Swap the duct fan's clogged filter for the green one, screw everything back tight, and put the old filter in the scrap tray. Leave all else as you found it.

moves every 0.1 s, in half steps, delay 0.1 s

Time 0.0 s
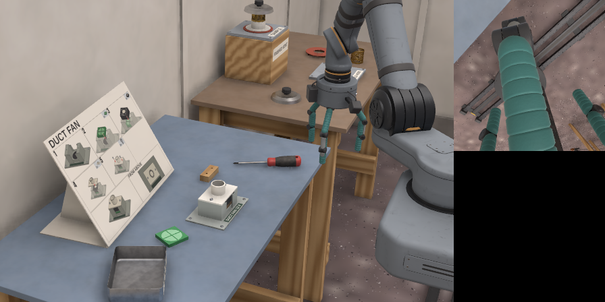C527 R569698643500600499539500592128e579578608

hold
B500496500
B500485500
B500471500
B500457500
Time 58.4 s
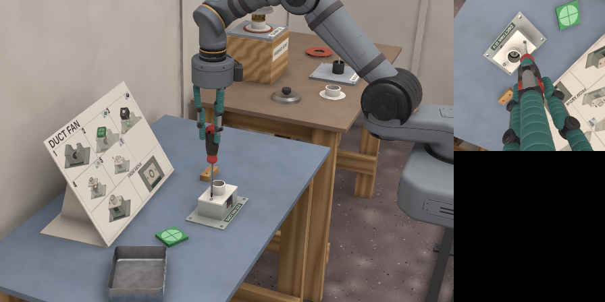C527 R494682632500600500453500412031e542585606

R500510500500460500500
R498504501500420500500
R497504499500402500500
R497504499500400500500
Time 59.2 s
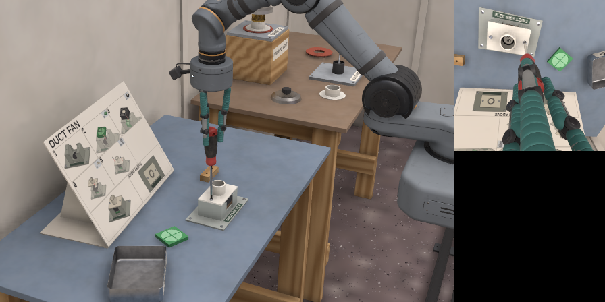C527 R493683631500600500566500425031e542585609

R499504498500400500500
R499504498500406500500
R499504498500442500500
R500504500500478500500
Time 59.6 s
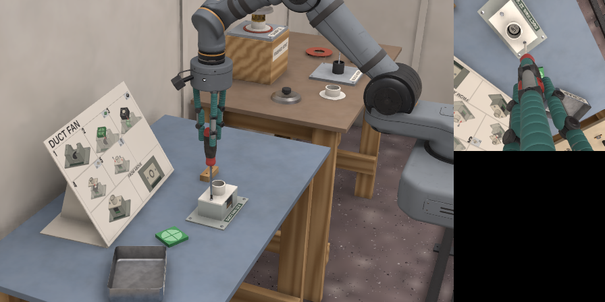C527 R493683631500600500597500475031e542585610

hold
hold
R499504498500454500500
R499504498500408500500
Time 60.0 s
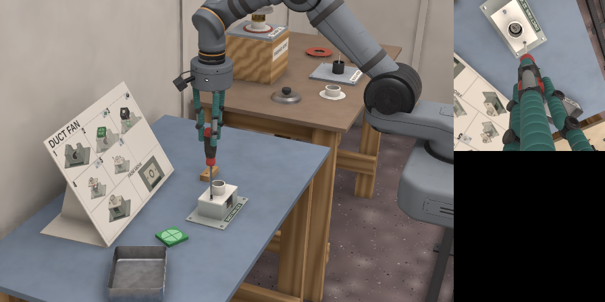C527 R493683631500600500598500483031e542584610

R499506498500388500500
R500506500500388500500
R500506500500388500500
R500506500500386500500
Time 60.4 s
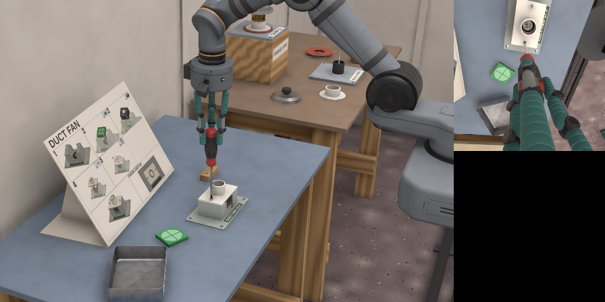C527 R494683630500600500580500559031e543584611

R500506500500386500500
R502506499500386500500
R501506502500386500500
R501506502500388500500
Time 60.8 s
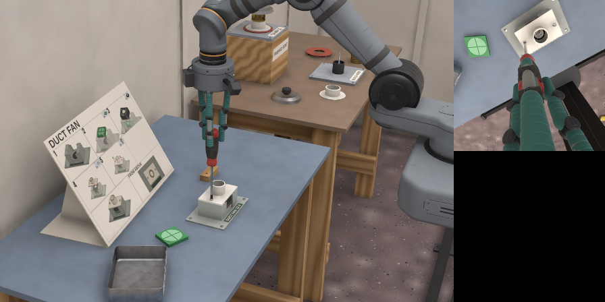C527 R494683630500600500509500600031e544584613

R501506502500388500500
R501506502500388500500
R499506503500386500500
R499506503500386500500
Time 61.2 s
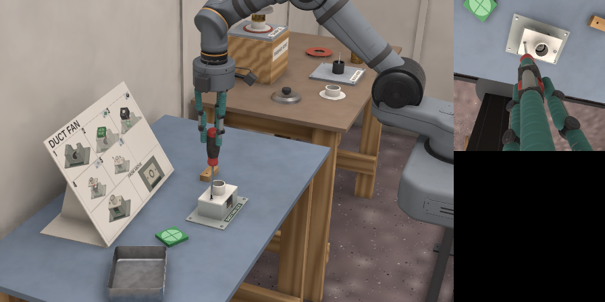C527 R495683631500600500432500574031e545585615

R498506501500386500500
R498506501500386500500
R497506502500388500500
R498506501500396500500
